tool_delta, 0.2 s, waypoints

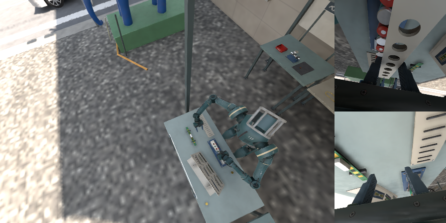R 204 1657 544, 22 82 -53, 93 0 38, 60. L 369 1615 277, -23 79 56, -92 0 -38, 36. Base. Camera 1743, -11 89 44, 99 12 0

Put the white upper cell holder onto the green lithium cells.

R499500500500499500500 L499489500500500500491 B500500500
